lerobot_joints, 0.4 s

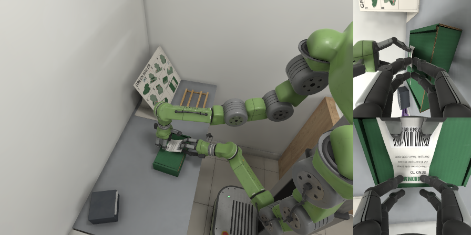R joints -13 15 46 35 37 -114 -35, 595 -85 80, 5 0 -100, 8 100 0, 33, tips 19 -25 145, 18 24 145, -18 24 147, -18 -24 147. L joints -53 -11 7 96 -43 -59 88, 490 -75 95, 92 -13 -37, -38 -4 -93, 0, tips 18 6 147, 18 -7 148, -18 -9 147, -18 4 147. Torso joints 760. Base. Camera 364 491 1016, 17 -62 -77, -97 -26 -1
{"right_j1.pos": -12.6, "right_j2.pos": 15.2, "right_j3.pos": 45.6, "right_j4.pos": 35.3, "right_j5.pos": 36.8, "right_j6.pos": -114.0, "right_j7.pos": -35.0, "right_grip.pos": 26, "right_thumb_x.pos": 19.0, "right_thumb_y.pos": -24.9, "right_thumb_z.pos": 145.5, "right_index_x.pos": 18.4, "right_index_y.pos": 24.1, "right_index_z.pos": 145.3, "right_middle_x.pos": -18.4, "right_middle_y.pos": 24.3, "right_middle_z.pos": 146.6, "right_ring_x.pos": -18.4, "right_ring_y.pos": -24.4, "right_ring_z.pos": 146.8, "left_j1.pos": -53.1, "left_j2.pos": -10.7, "left_j3.pos": 7.4, "left_j4.pos": 95.5, "left_j5.pos": -43.3, "left_j6.pos": -58.8, "left_j7.pos": 88.2, "left_grip.pos": 0, "left_thumb_x.pos": 18.4, "left_thumb_y.pos": 6.0, "left_thumb_z.pos": 146.9, "left_index_x.pos": 18.4, "left_index_y.pos": -6.7, "left_index_z.pos": 147.7, "left_middle_x.pos": -18.4, "left_middle_y.pos": -9.3, "left_middle_z.pos": 146.5, "left_ring_x.pos": -18.4, "left_ring_y.pos": 4.2, "left_ring_z.pos": 146.8, "t1.pos": 760.2, "forward.pos": 0.0, "left.pos": 0.0, "turn_left.pos": 0.0}

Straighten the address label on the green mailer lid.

{"right_j1.pos": -12.5, "right_j2.pos": 15.2, "right_j3.pos": 43.9, "right_j4.pos": 35.4, "right_j5.pos": 35.8, "right_j6.pos": -111.8, "right_j7.pos": -36.1, "right_grip.pos": 23, "right_thumb_x.pos": 17.9, "right_thumb_y.pos": -23.8, "right_thumb_z.pos": 145.6, "right_index_x.pos": 18.4, "right_index_y.pos": 22.2, "right_index_z.pos": 145.5, "right_middle_x.pos": -18.4, "right_middle_y.pos": 20.3, "right_middle_z.pos": 145.6, "right_ring_x.pos": -18.4, "right_ring_y.pos": -20.4, "right_ring_z.pos": 145.8, "left_j1.pos": -53.1, "left_j2.pos": -10.6, "left_j3.pos": 7.5, "left_j4.pos": 95.6, "left_j5.pos": -43.0, "left_j6.pos": -58.9, "left_j7.pos": 87.9, "left_grip.pos": 0, "left_thumb_x.pos": 18.9, "left_thumb_y.pos": 1.4, "left_thumb_z.pos": 145.4, "left_index_x.pos": 19.4, "left_index_y.pos": 1.0, "left_index_z.pos": 144.4, "left_middle_x.pos": -17.4, "left_middle_y.pos": -4.8, "left_middle_z.pos": 144.7, "left_ring_x.pos": -17.4, "left_ring_y.pos": 0.0, "left_ring_z.pos": 144.8, "t1.pos": 759.0, "forward.pos": 0.0, "left.pos": -0.1, "turn_left.pos": 0.0}
